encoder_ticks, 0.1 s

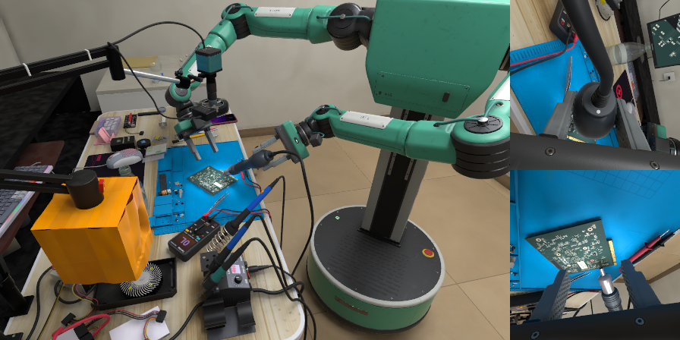R joints 34 89 -61 91 131 -60 -95, 454 -539 74, 13 59 -80, -97 24 1, 60. L joints 75 -10 -107 97 6 -67 -26, 481 -309 145, 68 -60 -43, -4 -61 79, 44. Torso joints 615. Camera 1113 81 626, -69 -45 -57, -54 84 0
2439,3061,1353,3083,3536,1366,969,60,2906,1934,827,3150,2113,1291,1750,44,615

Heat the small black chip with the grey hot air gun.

2444,3044,1360,3061,3533,1333,934,60,2906,1934,827,3151,2111,1291,1750,34,616
